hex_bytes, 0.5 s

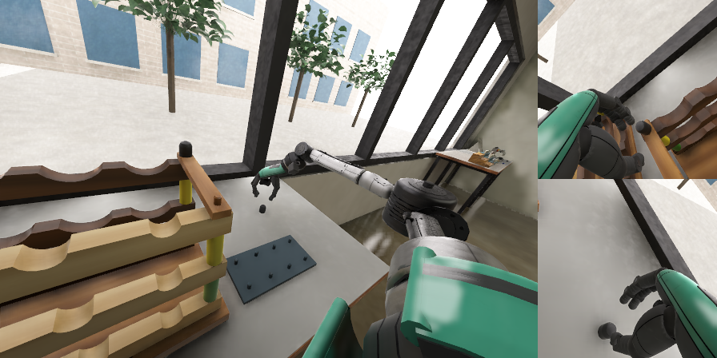R 55 372 603, 0 100 0, -96 0 28, 40, tips 15 19 124, 24 74 126, 6 74 125, -10 40 66, -21 39 59. L -398 73 147, 0 100 0, 50 0 -86, 40, tips 15 -19 124, 23 -74 125, 6 -74 125, -10 -40 66, -22 -39 59. Base. Head -50 17. Camera 1214, 9 45 89, 98 -20 0

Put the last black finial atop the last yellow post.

7AC7E58CC8097F97A594F80080080080080080080080080080080080080080080080080080080080080095A800800800800800800800800800800800800800800800800800800800800
